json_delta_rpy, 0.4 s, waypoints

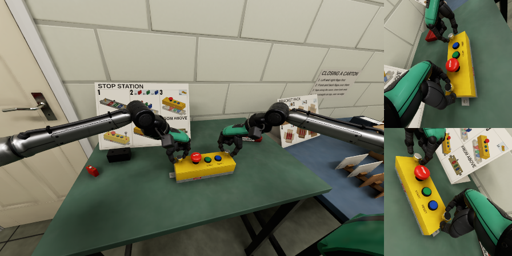R 450 -315 960, 0 -1 -100, 89 46 -1, 16, tips 15 25 124, 16 67 125, 7 44 68, -10 41 59, -22 40 54. L 474 -126 959, 1 1 -100, -29 96 1, 15, tips 16 -26 124, 15 -68 125, 7 -44 64, -10 -41 57, -22 -41 52. Base. Camera 152 -33 1298, 78 -33 -53, -36 -93 5

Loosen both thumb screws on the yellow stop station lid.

{"right": {"position": {"x": 0.3, "y": -0.2, "z": 0.2}, "rotation": {"roll": 0.3, "pitch": -0.2, "yaw": -46.2}, "grip": 0.12, "thumb": {"thumb_x": 0.0, "thumb_y": 4.1, "thumb_z": 0.5}, "index": {"index_x": -0.4, "index_y": -3.9, "index_z": 0.5}, "middle": {"middle_x": -1.0, "middle_y": -0.8, "middle_z": 6.4}, "ring": {"ring_x": 0.0, "ring_y": -1.3, "ring_z": 7.0}, "little": {"little_x": 0.7, "little_y": -1.0, "little_z": 5.7}}, "left": {"position": {"x": 1.0, "y": -1.7, "z": 0.0}, "rotation": {"roll": -0.5, "pitch": 0.1, "yaw": -45.6}, "grip": 0.14, "thumb": {"thumb_x": -0.5, "thumb_y": -1.8, "thumb_z": 1.1}, "index": {"index_x": 0.0, "index_y": 3.5, "index_z": 0.0}, "middle": {"middle_x": -1.0, "middle_y": 0.6, "middle_z": 10.8}, "ring": {"ring_x": 0.1, "ring_y": 0.8, "ring_z": 9.1}, "little": {"little_x": 0.9, "little_y": 1.5, "little_z": 7.9}}, "base": {"forward": 0.0, "left": -0.1, "turn_left": 0.0}}
